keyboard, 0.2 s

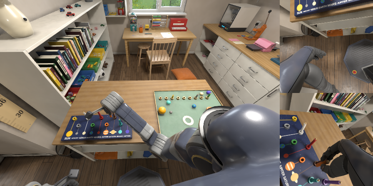R -185 544 333, 1 100 -1, -59 1 81, 5, tips 15 36 124, 24 55 126, 6 56 126, -10 41 61, -21 40 55. L -261 594 -35, 31 85 -43, 50 -53 -68, 96, tips 15 12 123, 21 -106 124, 4 -106 125, -13 -107 122, -28 -104 102. Base. Head -26 48. Camera 729, 0 74 67, 100 0 0

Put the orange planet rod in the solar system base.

R> a34 f16 s7 q3 x5
